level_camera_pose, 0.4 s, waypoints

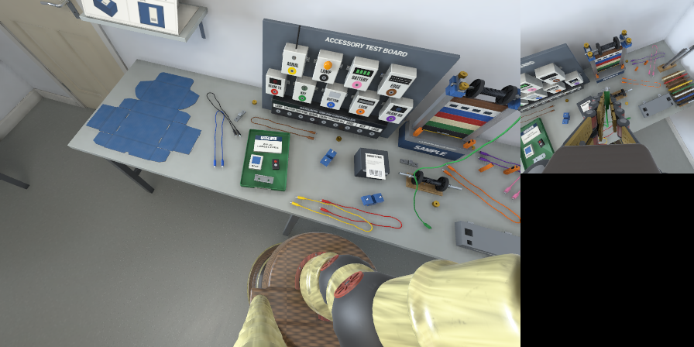R 593 363 341, 29 88 38, 79 0 -61, 10. Base. Camera 911, 0 90 43, 100 0 0
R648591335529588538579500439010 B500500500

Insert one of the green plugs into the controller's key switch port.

R625610359520592534585501448000
